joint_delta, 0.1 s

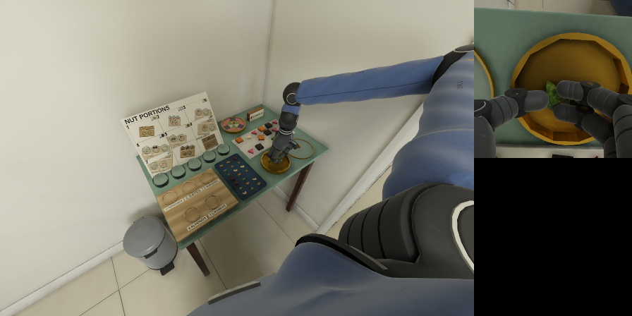R joints 101 73 -123 111 -68 -5 30, 594 -545 822, 0 0 -100, -12 99 0, 7, tips 0 -17 159, 15 13 161, -15 12 161. Torso joints 726. Base. Camera 125 -47 1541, 59 -32 -74, -47 -88 0

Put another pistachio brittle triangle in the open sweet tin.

R500500500500500500500497t500501499i500498499m500500499 B500500500
